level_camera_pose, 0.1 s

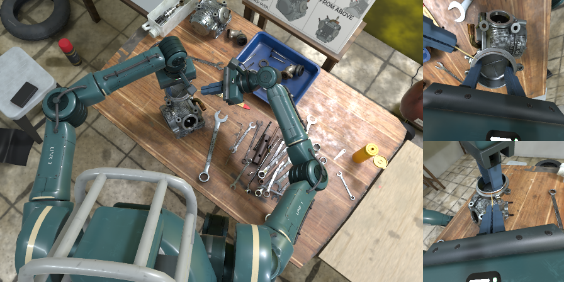R -5 931 476, -88 48 4, 4 -1 100, 1. L -92 938 484, -1 100 0, -94 -1 -35, 46. Base. Camera 1098, 1 95 31, 100 -2 0
R499733369412548504504499600001 L477734371499600500406499465046 B500500500

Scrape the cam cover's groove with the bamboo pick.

R499733369412548504504499600000 L477734372499600500435500424050
